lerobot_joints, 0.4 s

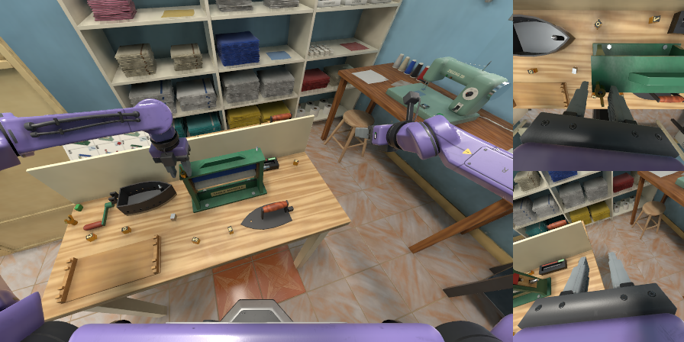R joints 135 79 48 115 51 49 30, 604 -349 324, 82 9 -57, 11 -99 0, 38. L joints 131 43 43 100 -39 -84 -109, 515 245 232, 0 0 -100, 12 -99 0, 38. Torso joints 833. Base. Head 0 50. Camera 127 0 704, 64 0 -77, 0 -100 0
{"right_j1.pos": 135.1, "right_j2.pos": 79.2, "right_j3.pos": 47.5, "right_j4.pos": 115.4, "right_j5.pos": 51.3, "right_j6.pos": 48.5, "right_j7.pos": 29.7, "right_grip.pos": 40, "left_j1.pos": 131.1, "left_j2.pos": 43.3, "left_j3.pos": 42.5, "left_j4.pos": 100.5, "left_j5.pos": -39.1, "left_j6.pos": -83.7, "left_j7.pos": -109.0, "left_grip.pos": 40, "t1.pos": 832.6, "forward.pos": 0.0, "left.pos": 0.0, "turn_left.pos": 0.0, "pan.pos": 0.0, "tilt.pos": 50.3}

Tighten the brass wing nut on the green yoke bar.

{"right_j1.pos": 135.1, "right_j2.pos": 79.1, "right_j3.pos": 47.5, "right_j4.pos": 115.4, "right_j5.pos": 51.3, "right_j6.pos": 48.5, "right_j7.pos": 29.8, "right_grip.pos": 40, "left_j1.pos": 136.9, "left_j2.pos": 46.9, "left_j3.pos": 38.6, "left_j4.pos": 106.6, "left_j5.pos": -39.1, "left_j6.pos": -83.5, "left_j7.pos": -100.3, "left_grip.pos": 41, "t1.pos": 832.7, "forward.pos": 0.0, "left.pos": 0.0, "turn_left.pos": 0.0, "pan.pos": 0.0, "tilt.pos": 50.3}
